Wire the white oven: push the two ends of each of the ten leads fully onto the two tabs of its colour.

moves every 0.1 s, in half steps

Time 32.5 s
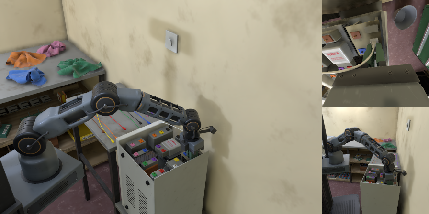C533 R536727498510599507557500418009e454647485

hold
hold
R501532503
R501536503
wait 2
R502526501
R500518500
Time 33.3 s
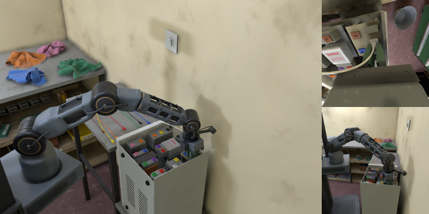C533 R536727498510599507557500418009e454647485

R500510500
R498504499498500503510
R498502499498500503509
hold
hold
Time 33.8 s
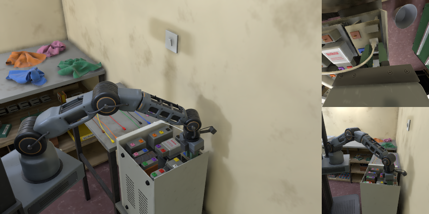C533 R536727498509599506557500418019e454647485

hold
hold
R498496499
R490478493
R480454487
R475420484
